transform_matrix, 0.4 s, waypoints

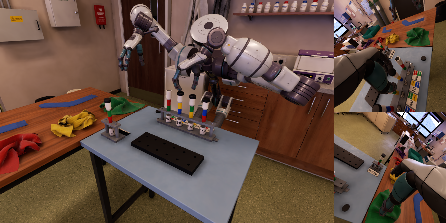R 658 -218 1152, 0 0 -100, 100 0 0, 119, tips 21 -14 152, 30 130 154, 6 130 155. L 632 117 1088, -1 -1 -100, -71 70 0, 52, tips 21 -21 153, 34 -94 155, 9 -94 155. Camera 1387 544 1374, -73 -52 -45, -59 81 1
right matrix: 0.000 1.000 0.001 0.658 1.000 0.000 0.001 -0.218 0.001 0.001 -1.000 1.152; gripper: 0.119; thumb: 0.021 -0.014 0.152; index: 0.030 0.130 0.154; middle: 0.006 0.130 0.155
left matrix: -0.705 -0.710 -0.008 0.632 -0.710 0.705 -0.006 0.117 0.010 0.002 -1.000 1.088; gripper: 0.052; thumb: 0.021 -0.021 0.153; index: 0.034 -0.094 0.155; middle: 0.009 -0.094 0.155

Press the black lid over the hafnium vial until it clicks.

right matrix: 0.000 1.000 0.001 0.658 1.000 0.000 0.000 -0.218 0.000 0.001 -1.000 1.151
left matrix: -0.705 -0.709 -0.011 0.627 -0.709 0.705 -0.005 0.122 0.011 0.004 -1.000 1.069
